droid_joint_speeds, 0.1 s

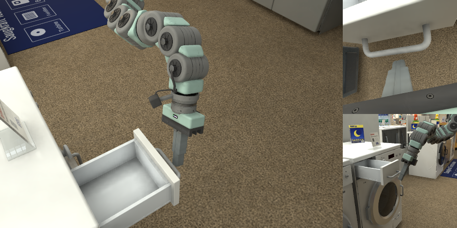R joints -24 10 30 20 33 -33 93, 732 -160 733, 31 -31 -90, -95 -10 -29, 0. Torso joints 391. Camera 1104 -433 1384, -58 39 -72, 56 83 0

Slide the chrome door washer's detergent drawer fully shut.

[0.07, 0.01, 0.02, -0.04, 0.03, 0.04, -0.18, 1.00, 0.000]
